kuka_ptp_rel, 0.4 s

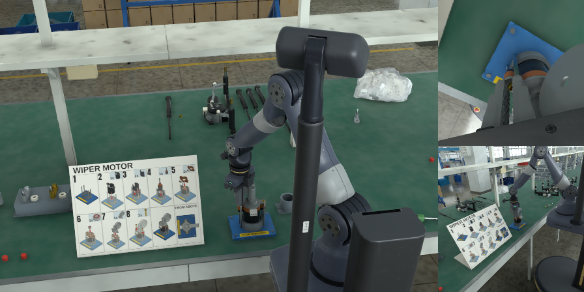R joints -30 42 95 0 42 165, 431 217 126, 1 0 -100, 72 -69 1, 8. Torso joints 571. Base. Camera -940 446 1200, 84 -10 -53, -13 -99 -2

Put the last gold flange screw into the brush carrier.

PTP_REL {A1 0.11, A2 -0.05, A3 0.07, A4 0.35, A5 -0.14, A6 -41.58}
GRIP(22.8)
